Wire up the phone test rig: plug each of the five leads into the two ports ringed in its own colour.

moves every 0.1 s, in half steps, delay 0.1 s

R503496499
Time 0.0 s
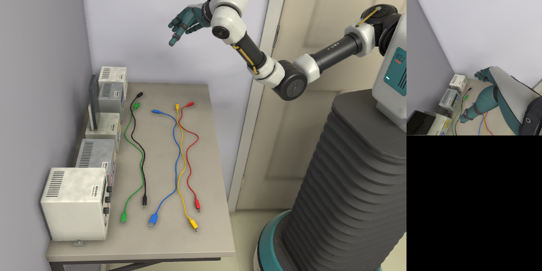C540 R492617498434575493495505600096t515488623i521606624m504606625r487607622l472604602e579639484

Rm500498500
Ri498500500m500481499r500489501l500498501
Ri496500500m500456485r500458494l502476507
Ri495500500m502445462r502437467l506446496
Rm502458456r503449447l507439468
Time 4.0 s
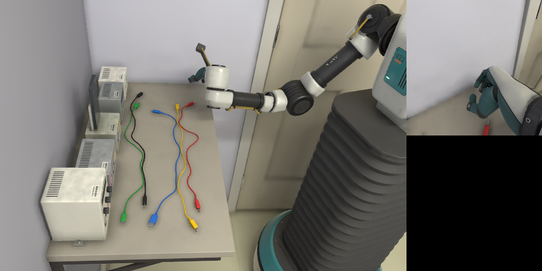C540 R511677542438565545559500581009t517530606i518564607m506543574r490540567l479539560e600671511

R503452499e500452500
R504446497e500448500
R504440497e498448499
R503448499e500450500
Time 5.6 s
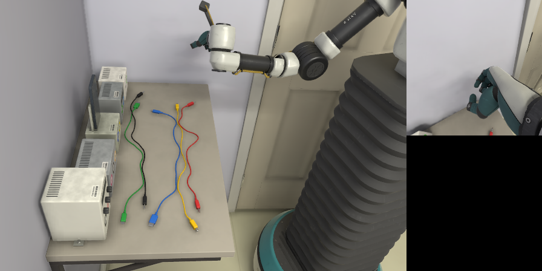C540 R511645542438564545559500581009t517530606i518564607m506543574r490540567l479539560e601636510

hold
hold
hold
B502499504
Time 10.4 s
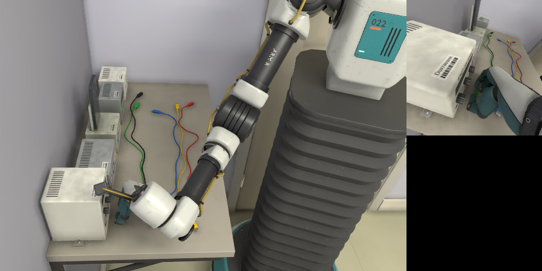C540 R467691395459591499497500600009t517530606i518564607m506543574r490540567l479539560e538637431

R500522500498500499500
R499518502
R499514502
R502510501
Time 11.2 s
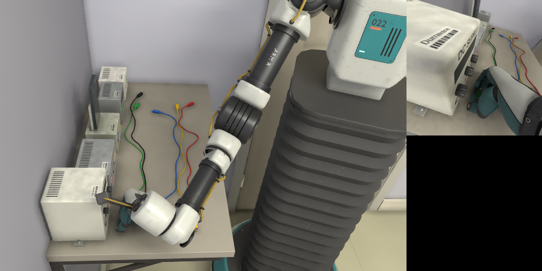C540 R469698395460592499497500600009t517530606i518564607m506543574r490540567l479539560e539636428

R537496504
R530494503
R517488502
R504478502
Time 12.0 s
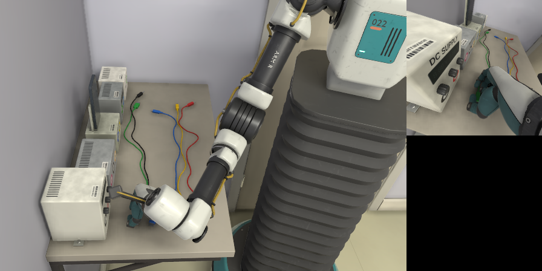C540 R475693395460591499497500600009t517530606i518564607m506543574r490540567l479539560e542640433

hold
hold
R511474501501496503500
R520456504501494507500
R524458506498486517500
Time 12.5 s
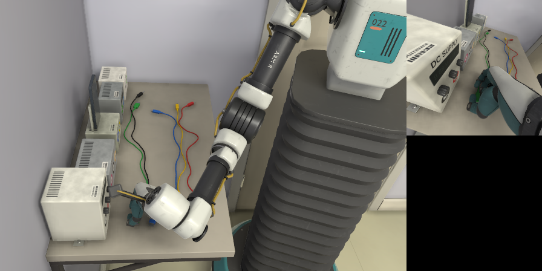C540 R476689395459591498496500600009t517530606i518564607m506543574r490540567l479539560e543642435

R520472509497478526500
R518484509496474529500
R513490509494474528500
R510492510494472528500
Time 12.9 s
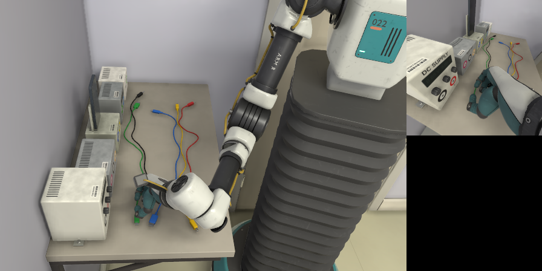C540 R479685396446584490483500598009t517530606i518564607m506543574r490540567l479539560e549647443

R509494509493470526500
R507494508493468521500
R507494508492466519500
R506496510492464514500
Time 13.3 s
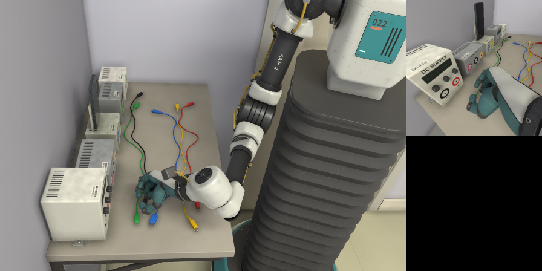C540 R480683397436571471459500591009t517530606i518564607m506543574r490540567l479539560e556652460

R504496509494462511500
R501496510496462507500
R501496510495460504500
R500498509497460501500
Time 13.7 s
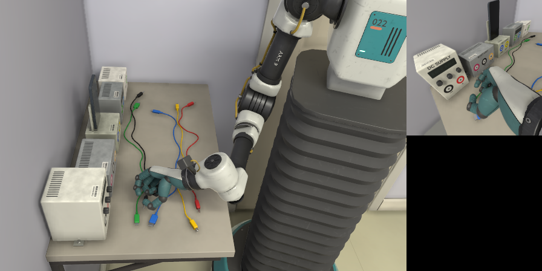C540 R480683398441566454439500579009t517530606i518564607m506543574r490540567l479539560e557652472

R500498509500460500500
R498498508503462499500
R499498506506462497500
R497496505510462494500
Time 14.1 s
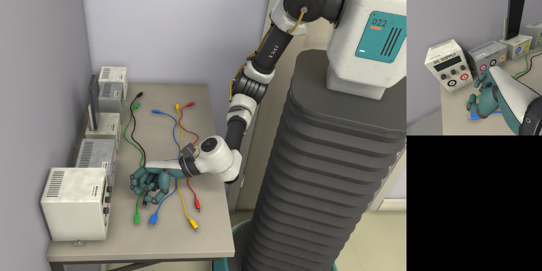C540 R481683400456566439419500559009t517530606i518564607m506543574r490540567l479539560e552648488

R496496507513464493500
R494498506518466492500
R495500504523470492500
R495498502526472494500
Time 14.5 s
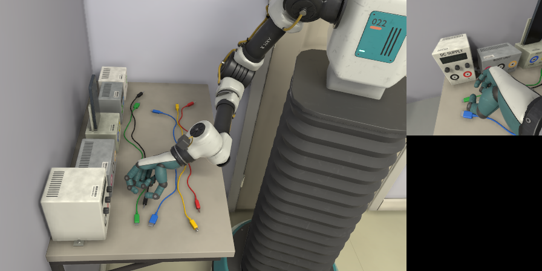C540 R480683401476573436406500535009t517530606i518564607m506543574r490540567l479539560e542641498

R495498502529474493500
R495498502531478494500
R495498502532480495500
R493500501534480496500
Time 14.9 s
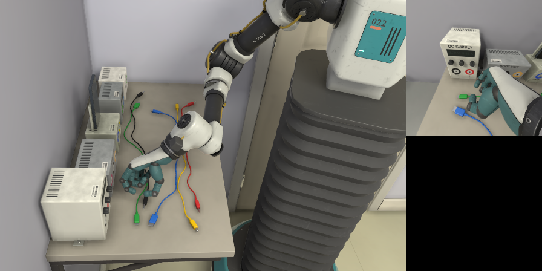C540 R479684403491586449401500517009t517530606i518564607m506543574r490540567l479539560e533635499

R494502499536480497500
R494506499533482497500
R495510497528484499500
R497522496520488501500
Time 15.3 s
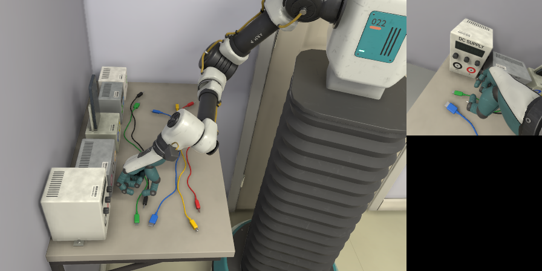C540 R478685404500596471400501503009t517530606i518564607m506543574r490540567l479539560e529635494

R501530494512492502500
R503524495
hold
hold
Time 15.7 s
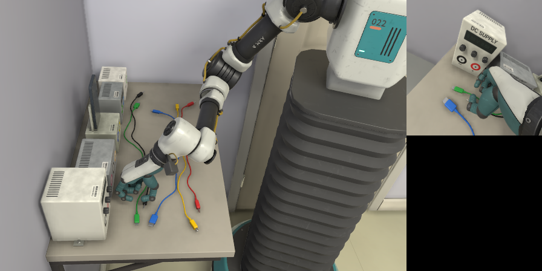C540 R478691404501598481400500497009t517530606i518564607m506543574r490540567l479539560e532639489

hold
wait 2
R499498497
hold
hold
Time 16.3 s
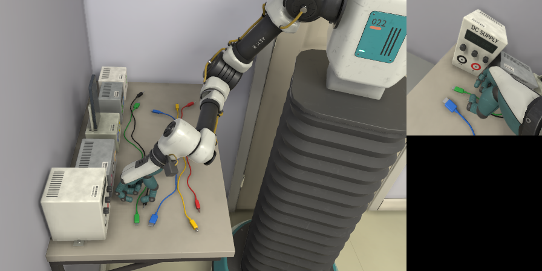C540 R477691403501598481400500497009t517530606i518564607m506543574r490540567l479539560e532639489

hold
R503506490504494500500
R504516484508488502500
R503522481508486502500
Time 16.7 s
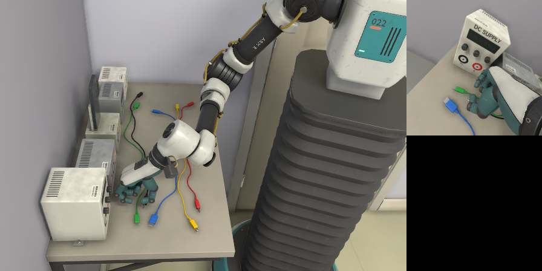C540 R478692402501598483400500494009t517530606i518564607m506543574r490540567l479539560e532640488

R503522486507488504500
R504520488505490503500
R504518493
R503512495
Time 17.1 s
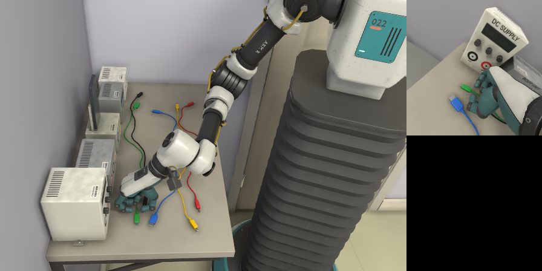C540 R478697400501599487401499486009t517530606i518564607m506543574r490540567l479539560e536643484

R501508498
hold
hold
Rt500500501
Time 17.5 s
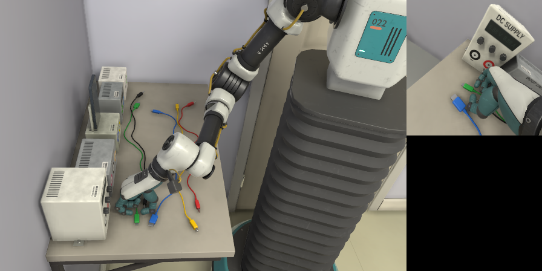C540 R478699400501599487401499486009t517530606i518564607m506543574r490540567l479539560e537644482

R502498501
R501498503
R501500503
hold
R500502500
hold
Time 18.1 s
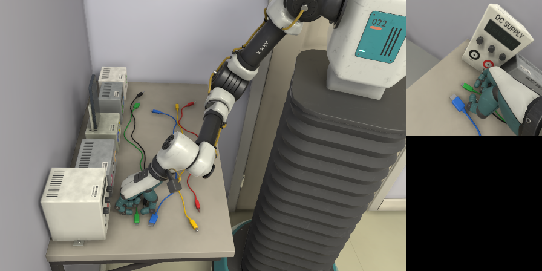C540 R478699400501599487401499486009t518530606i518564607m506543574r490540567l479539560e537644483

Rt499500501
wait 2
R502502501t500505500i501496500
hold
Ri501495500
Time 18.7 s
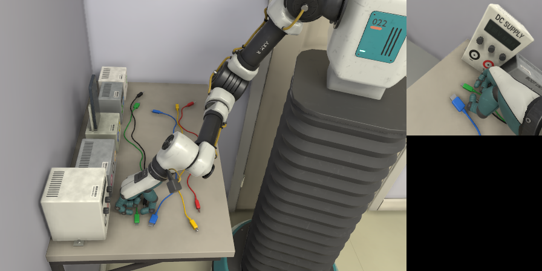C540 R478699400501599487401499486004t518533606i518561607m506543574r490540567l479539560e537644483

Ri500496500
Ri500496501
Rt499497501i500496501
Ri500495501
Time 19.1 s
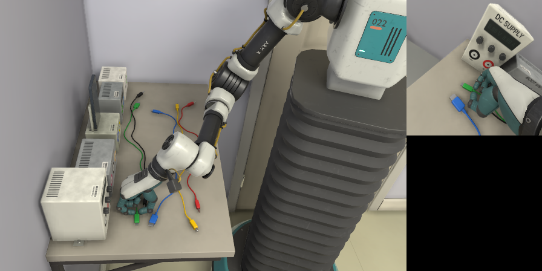C540 R478699400500599487401499486000t518535606i519557608m506543574r490540567l479539560e537644483

Ri501495500
Rt500501500i500499499r500500499
Rt501505499i501497498m500500499r500500498l500500498
Rt501508498i501495497m500500497r500500497l501500497
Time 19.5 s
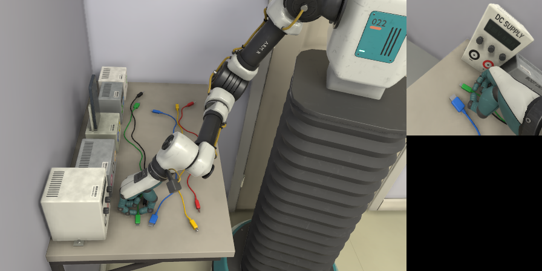C540 R478699400500599487401499486000t517534606i519553607m506543574r490540566l479539560e537644483

Rt501507497i501494497r500500497
Rt500503499i500497499m500500497r500500497l501501497
Rm500500497r500500497
Rm500500497l500500498
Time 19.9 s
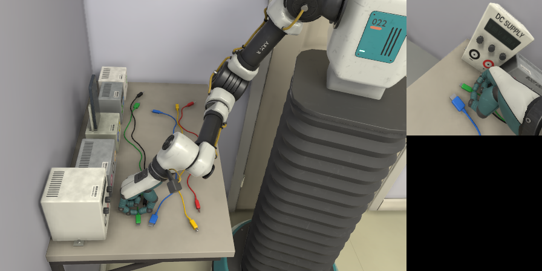C540 R478699400501599487401499486000t518536605i519552607m506544571r490540562l479540556e537644483

Rr500501498l500500499
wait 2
R501498498
R501496498
R501494498
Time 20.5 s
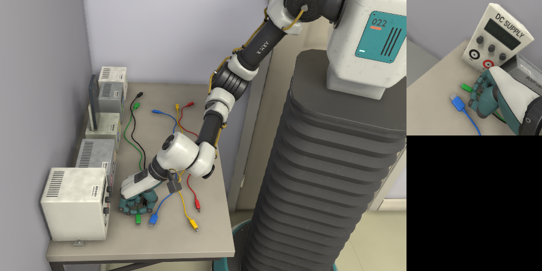C540 R478699400501599487401499486000t518536605i519552607m506544568r490541560l479540555e537644483

R503490499
R503488499m500501498r499501499l500501499
R502484501
R500480500r500501498l500501499
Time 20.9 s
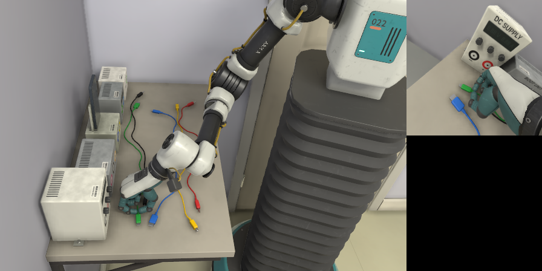C540 R478698400501599487401499486000t518536606i519552607m506544568r490541560l479540555e537643483

R501472498m500500499l500500499
R502468496
R503472499
hold
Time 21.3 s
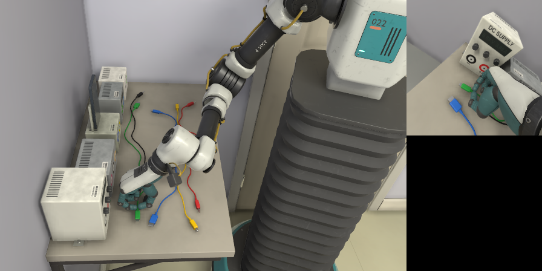C540 R478693400501599487401499486000t518536605i519552607m507544566r490542558l478541553e534642484

R503494499
hold
hold
R502476501500502500500
R503456504496506500500
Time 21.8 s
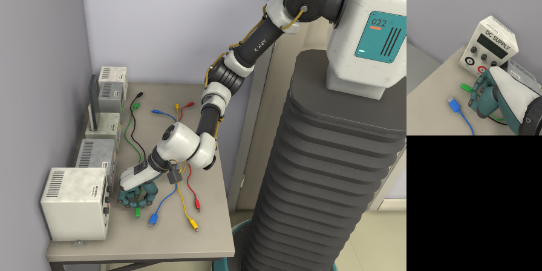C540 R478691400501599487401499486000t518536605i519552607m507544566r490542558l478541553e533641485

R502454508489514499500
R505466512483522498500
R507474513479526498500
R508480515478528499500
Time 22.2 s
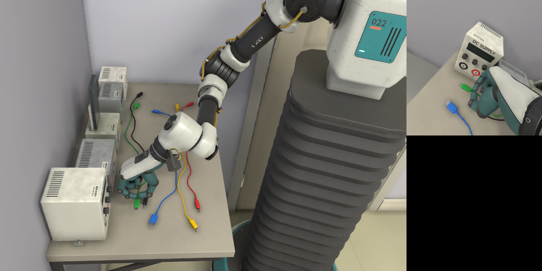C540 R478684401500598480400499495000t518536605i519552607m507544566r490542558l478541553e529637489

R508484515478528502500
R506488514478528502500
R507490513478528502500
R507494513480528503500
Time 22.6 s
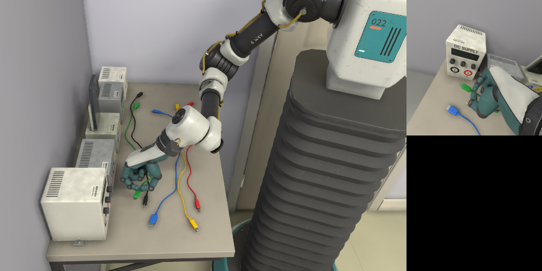C540 R479680404494593465401499516000t518536605i519552607m507544566r490542558l478541553e529635495

R507496513481526506500
R505498512481524506500
R506498510484520505500
R505498507488518505500
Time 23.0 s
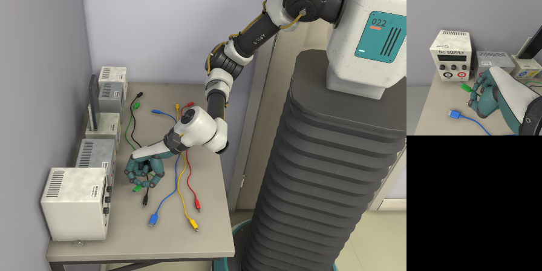C540 R480679407482586453407500536000t518536605i519552607m507544566r490542558l478541553e535637498

R504498502494510503500
R503498499497504501500
R501498498
hold
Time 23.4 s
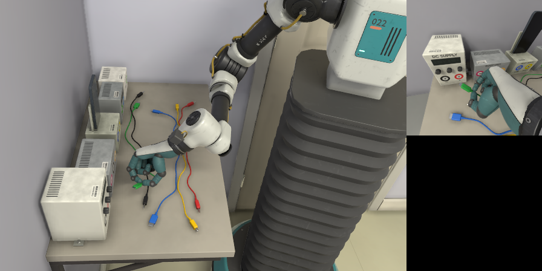C540 R480679408477584450409500542000t518536605i519552607m507544566r490542558l478541553e537638498

R501498498
hold
B500500497
B500500487
B500500473
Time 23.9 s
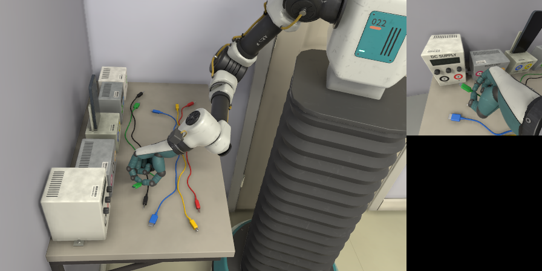C540 R479679409477584451410500543000t518536605i519552607m507544566r490542558l478541553e537638498

B500500458
B501501446
B501501437
B501501429
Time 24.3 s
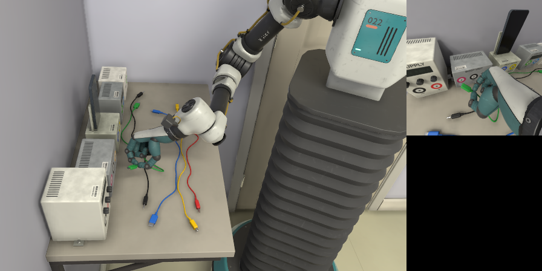C540 R474679431470584455417501556000t518536605i519552607m507544566r490542558l478541553e545638510

B501500425
B501500424
B500500427
B500501431
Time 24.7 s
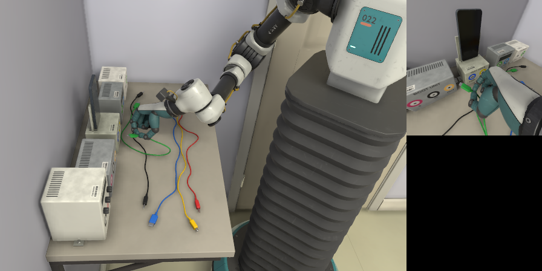C540 R471679458462584461430501571000t518536605i519552607m507544566r490542558l478541553e554638521

B501501439
B501500450
B500500462
B500500477
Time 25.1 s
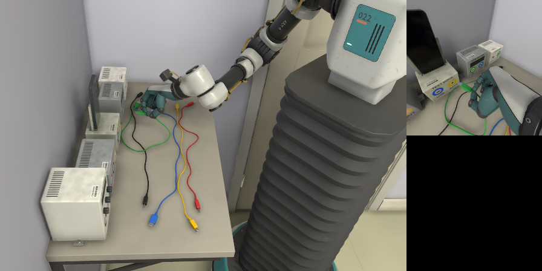C540 R474679483455584468443501582000t518536605i519552607m507544566r490542558l478541553e568638531

hold
hold
hold
hold
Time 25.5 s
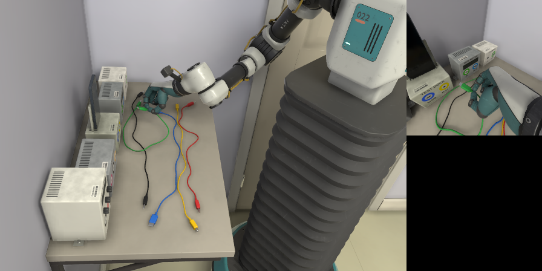C540 R475679486455584470445501584000t518536605i519552607m507544566r490542558l478541553e571638533

hold
hold
hold
R501498503501506498500
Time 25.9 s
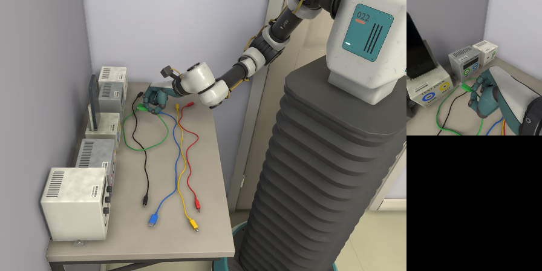C540 R475679486455584470445500584000t518536605i519552607m507544566r490542558l478541553e571638533

R500500509503514495500
R499506515507522492500
R499512520507528490500
R499516522506530489500
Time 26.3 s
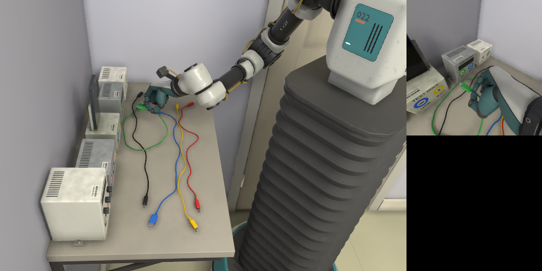C540 R475681490455587479458500591000t518536605i519552607m507544566r490542558l478541553e569641528

R499516522506530489500
R499516522504530488500
R498516521504530488500
R491518520504528488500
